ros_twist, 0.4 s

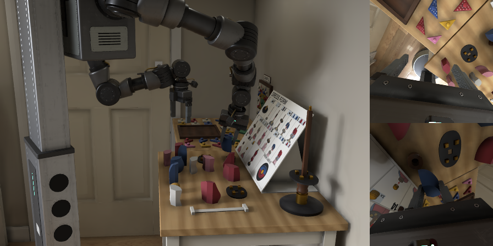R 558 -118 74, -1 32 -95, -76 61 22, 37. L 451 75 141, 0 0 -100, 0 -100 0, 110. Base. Camera -397 -1294 556, 52 81 -26, 84 -53 1

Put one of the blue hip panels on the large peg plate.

right_twist: {linear: {x: -0.034, y: -0.219, z: 0.103}, angular: {x: -0.33, y: 0.29, z: -1.45}}
right_gripper: {position: 0.031}
left_twist: {linear: {x: 0.000, y: 0.000, z: 0.000}, angular: {x: 0.00, y: 0.00, z: 0.00}}
left_gripper: {position: 0.110}
cmd_vel: {linear: {x: 0.000, y: 0.000}, angular: {z: 0.000}}
